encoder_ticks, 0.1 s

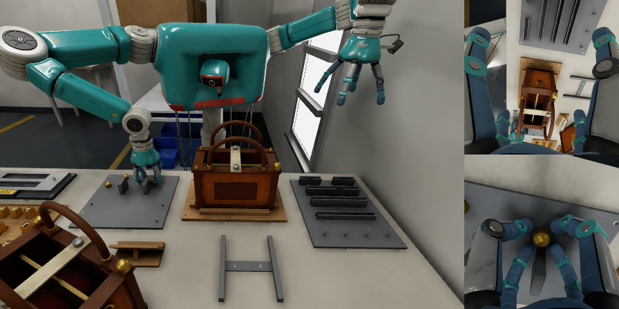R joints 67 76 -102 130 63 -58 41, 295 -322 843, 0 -1 -100, 82 57 -1, 32, tips 0 -23 123, 22 0 123, 0 23 123, -22 0 123. L joints 105 43 -83 67 -71 94 78, 548 173 1160, 0 0 -100, 84 54 0, 126, tips 0 72 124, 73 0 123, 0 -73 124, -73 0 123. Torso joints 496. Base. Camera 928 -299 1306, -78 34 -53, 39 92 3
2810,2911,886,3527,2768,1388,2514,32,0,-23,123,22,0,123,0,23,123,-22,0,123,3239,2539,1101,2811,1244,3123,2933,126,0,72,124,73,0,123,0,-73,124,-73,0,123,496,0,0,2048

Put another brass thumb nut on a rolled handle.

2807,2908,885,3523,2764,1391,2515,32,0,-23,123,23,0,123,0,23,123,-22,0,123,3239,2539,1101,2811,1244,3123,2932,126,0,72,124,72,0,124,0,-72,124,-72,0,123,496,0,0,2048
